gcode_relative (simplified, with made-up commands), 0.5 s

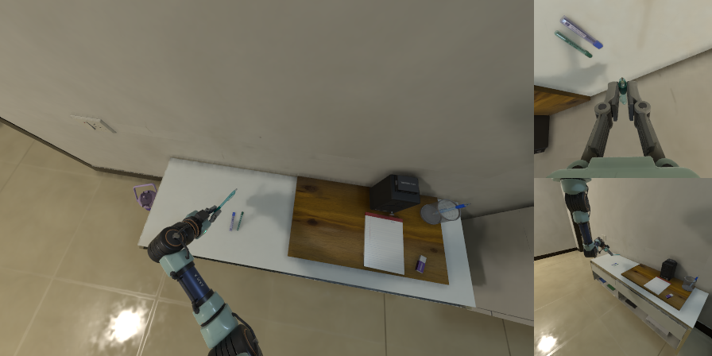R 380 221 125, 58 -20 -79, 50 86 14, 10. Base. Camera 255 9 865, 36 6 -93, 16 -99 0

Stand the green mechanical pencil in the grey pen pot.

G91 G1 X13.9 Y-127.5 Z52.2 A24.6 B-2.8 C-31.0 S0.0
